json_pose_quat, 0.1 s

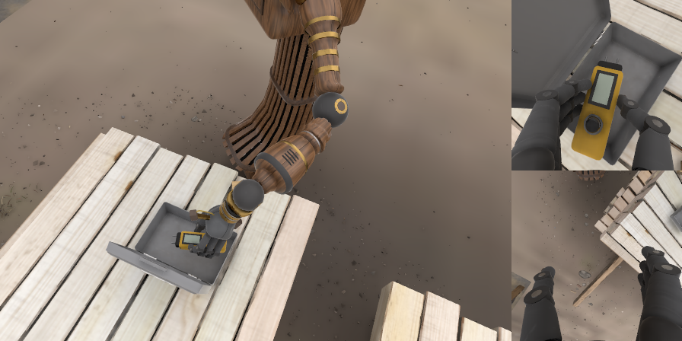R 666 23 1345, 0 0 -100, 0 100 0, 126, tips 0 -75 145, 23 74 147, 0 74 147, -23 74 147. L 574 693 910, 56 -2 -83, -24 -96 -14, 44, tips 0 38 145, 23 -16 145, 0 -24 147, -23 -26 147. Camera 650 1061 1853, -28 -47 -84, -92 39 9
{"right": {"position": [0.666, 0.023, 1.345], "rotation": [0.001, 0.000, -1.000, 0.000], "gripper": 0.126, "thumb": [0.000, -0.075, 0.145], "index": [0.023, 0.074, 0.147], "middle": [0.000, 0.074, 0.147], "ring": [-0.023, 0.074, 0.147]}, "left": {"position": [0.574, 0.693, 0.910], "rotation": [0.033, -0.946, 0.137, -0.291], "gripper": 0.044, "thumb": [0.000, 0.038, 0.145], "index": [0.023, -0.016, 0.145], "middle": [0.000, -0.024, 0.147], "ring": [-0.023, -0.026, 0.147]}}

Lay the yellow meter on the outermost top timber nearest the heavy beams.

{"right": {"position": [0.665, 0.024, 1.345], "rotation": [0.000, 0.002, -1.000, 0.000]}, "left": {"position": [0.550, 0.712, 0.908], "rotation": [0.056, -0.954, 0.061, -0.287], "gripper": 0.029, "thumb": [0.000, 0.017, 0.140], "index": [0.023, -0.011, 0.143], "middle": [0.000, -0.006, 0.141], "ring": [-0.023, -0.013, 0.143]}}
